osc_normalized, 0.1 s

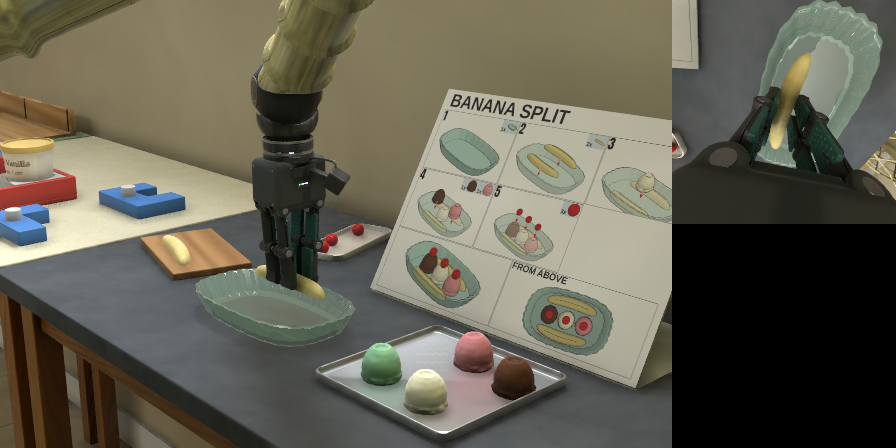R 661 -24 62, 0 0 -100, -99 -13 0, 22. Base. Camera 61 -1048 467, 52 80 -28, 84 -55 -1

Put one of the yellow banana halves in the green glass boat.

[-0.001, 0.001, -0.055, 0.000, 0.000, 0.000, 0.65, 0.000, 0.000, 0.000]
